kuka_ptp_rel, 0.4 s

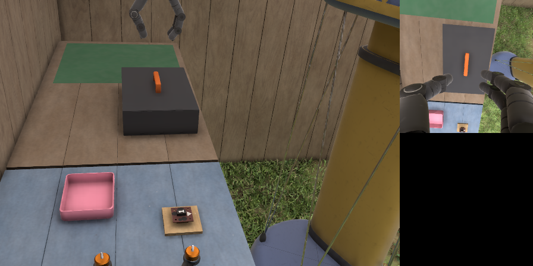R joints 93 69 -108 129 -78 -8 -11, 532 -406 1060, -1 0 -100, -94 35 1, 60, tips 0 -42 177, 15 41 178, -15 40 178. Torso joints 910. Base. Camera 1038 614 1412, -48 -71 -52, -85 52 7

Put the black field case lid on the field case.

END
